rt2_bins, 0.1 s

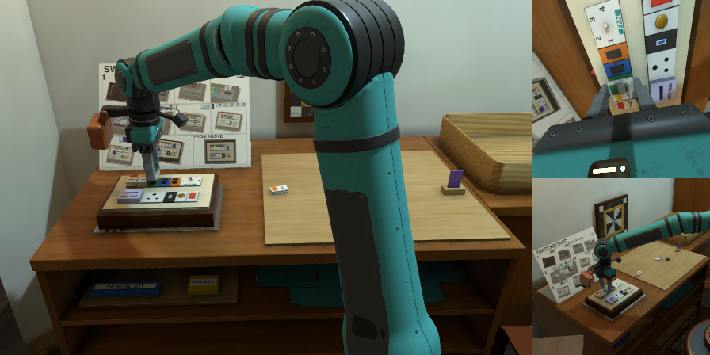R 515 527 862, 0 0 -100, -99 -15 0, 42. Camera -379 145 1318, 88 11 -46, 12 -99 -1

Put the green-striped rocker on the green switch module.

0 128 128 125 128 128 128 181
